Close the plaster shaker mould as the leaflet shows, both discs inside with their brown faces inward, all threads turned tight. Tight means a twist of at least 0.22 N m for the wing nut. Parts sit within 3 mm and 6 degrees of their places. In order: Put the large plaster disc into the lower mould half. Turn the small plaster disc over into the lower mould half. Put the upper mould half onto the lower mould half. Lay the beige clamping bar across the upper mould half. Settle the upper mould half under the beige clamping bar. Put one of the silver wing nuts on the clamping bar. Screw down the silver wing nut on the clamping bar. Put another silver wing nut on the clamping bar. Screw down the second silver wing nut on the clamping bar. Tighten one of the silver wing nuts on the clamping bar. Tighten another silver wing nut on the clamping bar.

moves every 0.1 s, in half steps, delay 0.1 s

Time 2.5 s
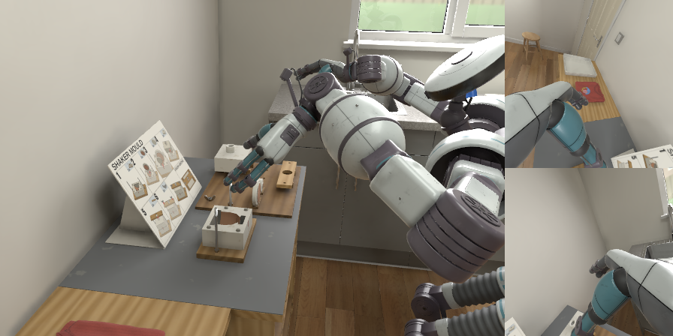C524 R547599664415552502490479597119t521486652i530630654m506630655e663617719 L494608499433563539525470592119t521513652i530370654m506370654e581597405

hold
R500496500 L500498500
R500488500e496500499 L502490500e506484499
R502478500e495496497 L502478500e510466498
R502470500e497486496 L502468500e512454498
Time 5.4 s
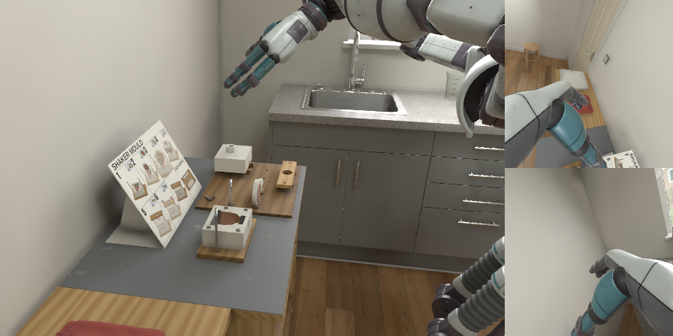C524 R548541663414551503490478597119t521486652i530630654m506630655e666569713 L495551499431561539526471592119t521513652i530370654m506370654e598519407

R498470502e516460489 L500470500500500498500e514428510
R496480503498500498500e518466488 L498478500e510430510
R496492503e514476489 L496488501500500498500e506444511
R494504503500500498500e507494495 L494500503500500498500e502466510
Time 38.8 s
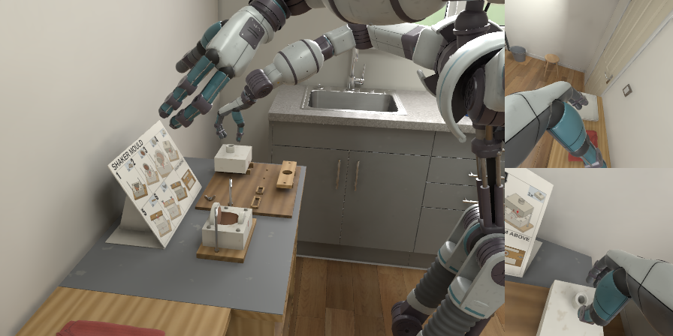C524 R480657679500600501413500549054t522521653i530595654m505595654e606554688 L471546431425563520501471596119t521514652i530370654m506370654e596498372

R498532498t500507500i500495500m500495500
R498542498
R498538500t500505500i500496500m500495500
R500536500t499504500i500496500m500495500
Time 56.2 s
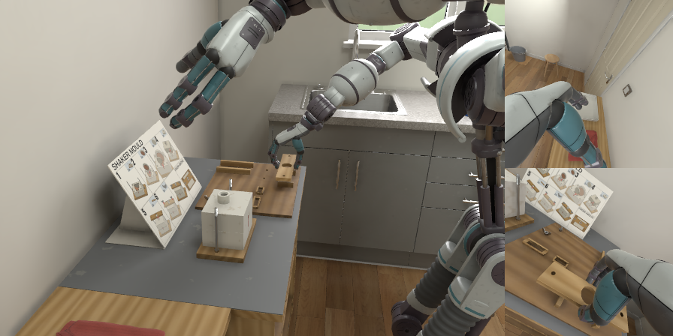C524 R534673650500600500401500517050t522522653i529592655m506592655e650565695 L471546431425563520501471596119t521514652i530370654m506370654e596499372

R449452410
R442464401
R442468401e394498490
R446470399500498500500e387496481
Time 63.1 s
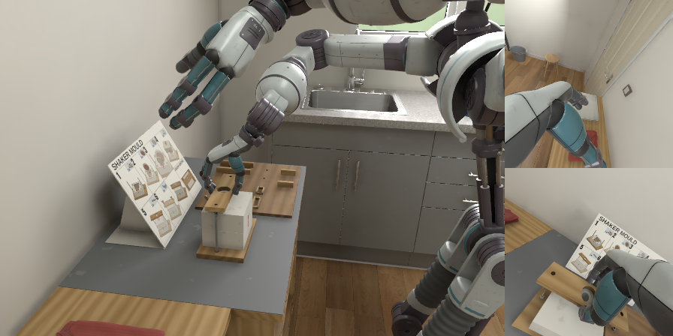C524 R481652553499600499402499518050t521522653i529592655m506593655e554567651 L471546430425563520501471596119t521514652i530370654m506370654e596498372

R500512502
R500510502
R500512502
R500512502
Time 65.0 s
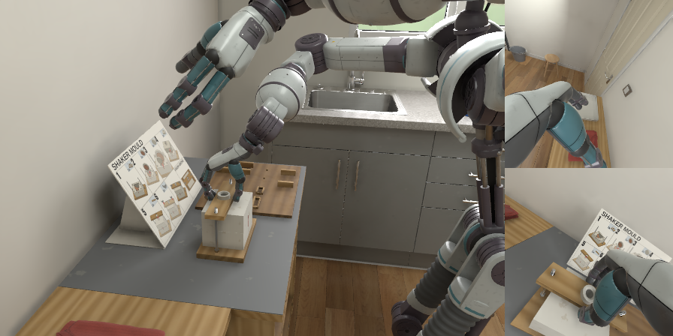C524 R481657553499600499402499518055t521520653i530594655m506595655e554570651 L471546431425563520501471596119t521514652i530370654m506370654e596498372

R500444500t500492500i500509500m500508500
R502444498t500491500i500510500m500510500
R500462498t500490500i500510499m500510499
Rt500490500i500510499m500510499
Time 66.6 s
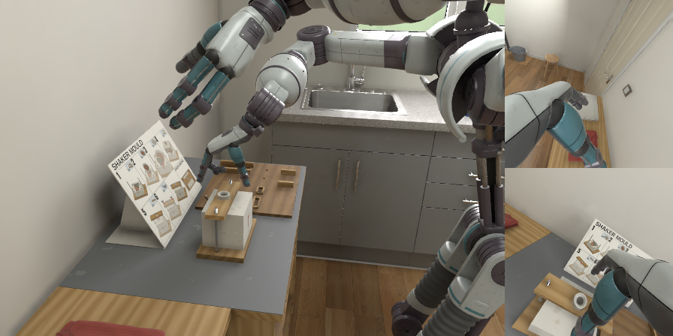C524 R481645553499600499402499518086t522487652i523628653m509558611e555563652 L471546431425563520501471596119t521514652i530370654m506370654e596498372

Rm500497491
Rm500499495
R500500504t500505501i500498500
R502504522500502500500t500509501i500495501
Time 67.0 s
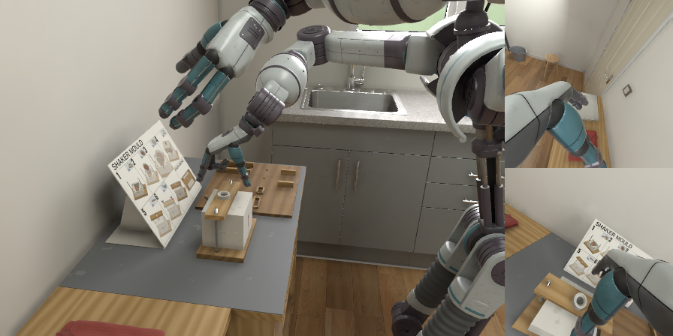C524 R481645553499600499402499518084t522487652i522629653m509554594e555563652 L471546431425563520501471596119t521514652i530370654m506370654e596498372

R502508546500504500500t499511501i499493502
R504514577500506500500t499511500i499491501e541496545
R506516599500508500500t500510500i500490501
R507518613500510498500t500510500i500490500
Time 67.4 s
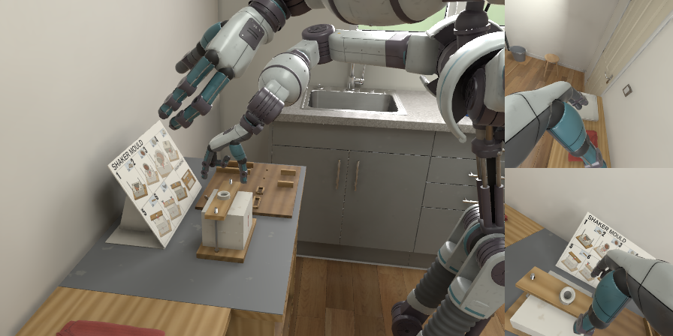C524 R481647565499600500402499521065t521501653i521619655m509554593e560563658 L471546430425563520501470596119t521514652i530370654m506370654e596498372

R507522619500512498500t500510500i500491500
R507524621500512500500t500511500i500490500
R507532617500512500500t500511500i500490500e566504551
R506554605502510500500t500510500i500490500
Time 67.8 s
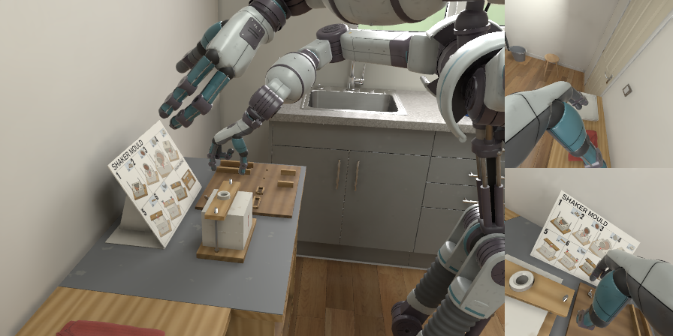C524 R483652591500600500404500530046t521514653i522606655m509554593e575564671 L471546431425563520501470596119t521514652i530370654m506370654e596498372

R503574585502508500500t500509500i500490500
R502590554500506500500t500508500i500489500
R500590526500504500500t500509500i501489500
R499568508t500498500i500498500
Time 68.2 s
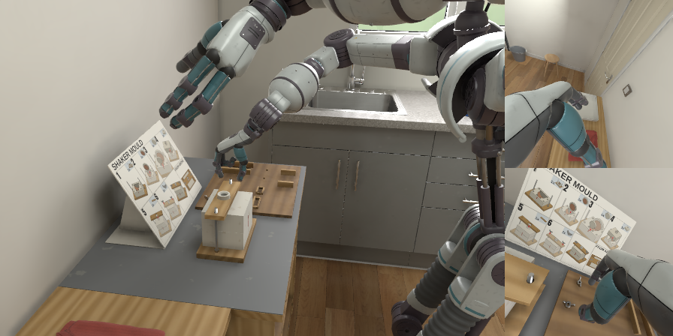C524 R483669607500600500406500535028t521525653i522592655m509554593e583570677 L471546431425563520501471596119t521514652i530370654m506370654e596499372

R500540500t501506499i501492499m500500498
R500518498t501500500i500497500m500501500
R502510500t500504500i500496500
Rt500503499i501496499m500500501
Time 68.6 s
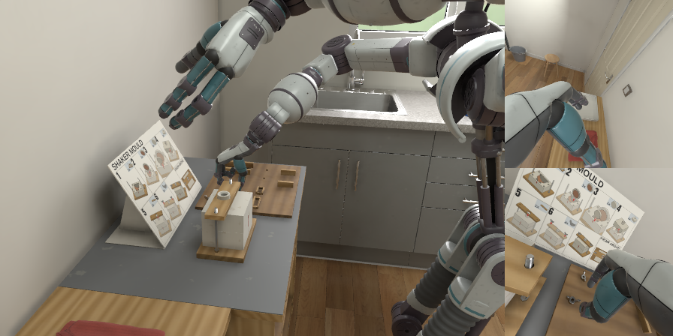C524 R483677607500600500406500535021t522529653i522586655m509554592e582575676 L471546430425563520501471596119t521514652i530370654m506370654e596498372

R500502500t501514497i502486497m500500497
Rt500501500i500500501m500500501
Rt500502500i500498500m500500499
Rt499494502i499507501m500500502
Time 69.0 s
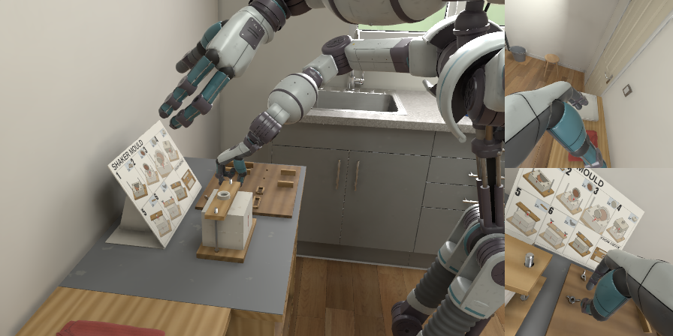C524 R483677607500600500406500535012t522535652i523580654m509554592e582576675 L471546431425563520501471596119t521514652i530370654m506370654e596498372

hold
R500502500t500499501i500500501
R500510500t500505500i500496500
R500520498500498500500t500507500i500495500e494502496
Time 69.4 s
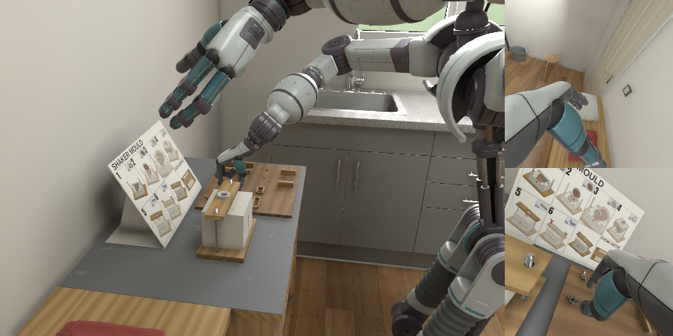C524 R483677607500600500406500535016t522532654i523583655m509554593e582576675 L471546431425563520501471596119t521514652i530370654m506370654e596498372

R500526498t500506500i501495500
R498524498500498500500t500505500i501495500
R500526498500498500500t500505500i501495500
R500524500t499505500i500495500
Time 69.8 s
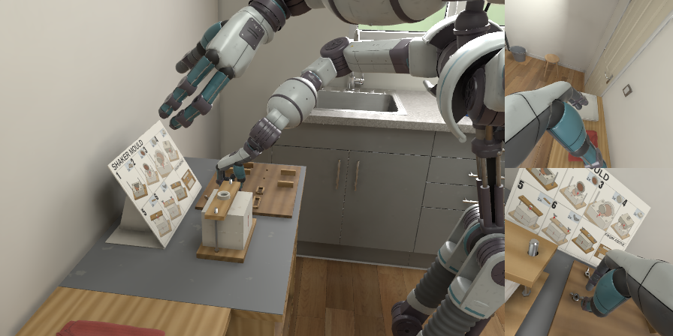C524 R483683607500600500406500534005t522540653i524576655m509554593e581577674 L471546431425563520501471596119t521514652i530370654m506370654e596498372

R500524500t499505500i500495500
R500520500t500505500i501495500
R500512500t500505500i500495500
Rt500505500i500495500
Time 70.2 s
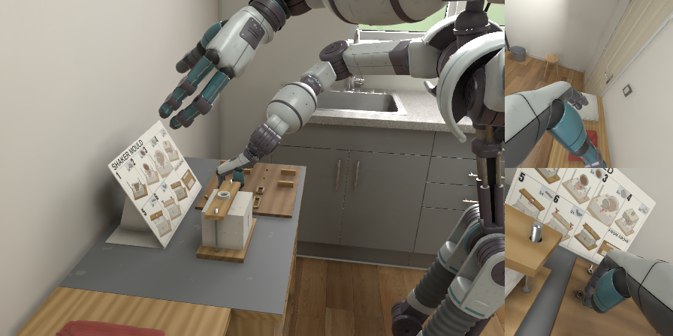C524 R483688607500600500406500533000t521546654i525570655m509554593e581580673 L471546431425563520501471596119t521514652i530370654m506370654e596498372

Rt500501499i500497499
Rt502514494i503485494m500500498
Rt504529488i505473487m500499496
Rt505538482i507465481
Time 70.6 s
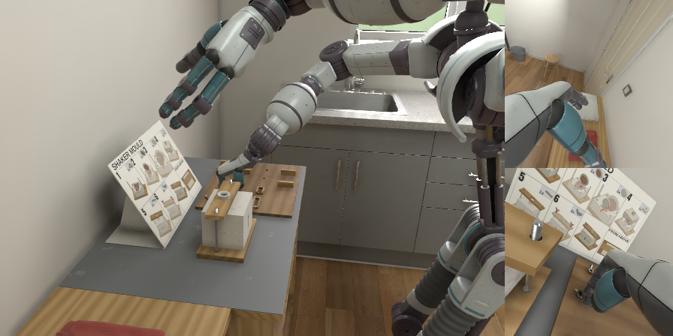C524 R483688607500600500406500533000t521548653i525567655m509554592e581580673 L471546431425563520501471596119t521514652i530370654m506370654e596498372

Rm500500496
Ri506465480m500500496
Rt507536482m500500496
Rm500500496
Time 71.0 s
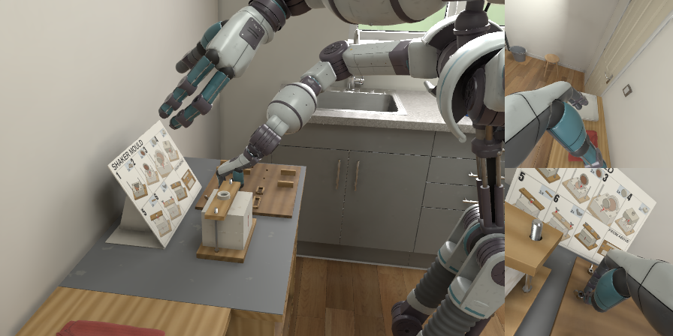C524 R483688607500600500406500533000t520550652i526566654m509554586e581580673 L471546431425563520501471596119t521514652i530370654m506370654e596498372

R500496500
R500478500m500500496
R500456500
R501428492m500501497
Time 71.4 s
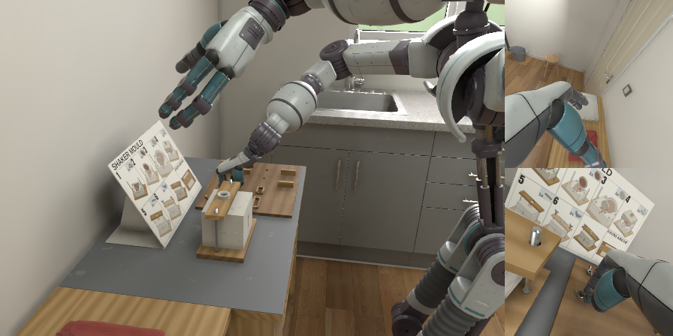C524 R483684607500600500406500534000t520550652i526566654m509554582e581579674 L470546431425563520501471596119t521514652i530370654m506370654e596498372

R504408480502500502500e503454508
R505396462502500504500e494452502
R506398444502502504500t508535483m500501499e484458495
R507408430504502506500e473468486
